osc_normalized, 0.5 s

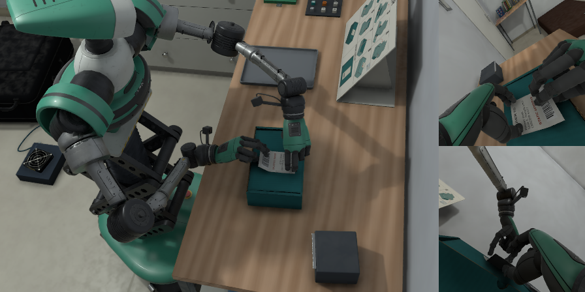R 494 -35 111, 91 8 -41, 41 6 91, 23, tips 15 26 125, 23 64 126, 6 64 125, -10 40 66, -21 39 60. L 574 -24 100, -2 -1 -100, -31 95 -1, 44, tips 15 -17 124, 24 -76 125, 6 -76 126, -10 -40 66, -22 -39 60. Base. Camera 744 -859 1290, -26 56 -79, 95 29 -11

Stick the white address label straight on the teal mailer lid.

[-0.002, 0.001, 0.000, 0.000, 0.000, 0.000, 0.51, 0.000, 0.000, 0.000, 0.000, 0.000, 0.000, 0.000, 0.000, 0.000, 0.000, 0.000, 0.000, 0.000, 0.000, 0.000, -0.009, -0.001, -0.105, -0.001, 0.001, 0.013, 0.09, 0.000, 0.000, 0.000, 0.000, 0.000, 0.000, 0.000, 0.000, 0.000, 0.000, 0.000, 0.000, 0.000, 0.000, 0.000, 0.000, 0.000, 0.000]
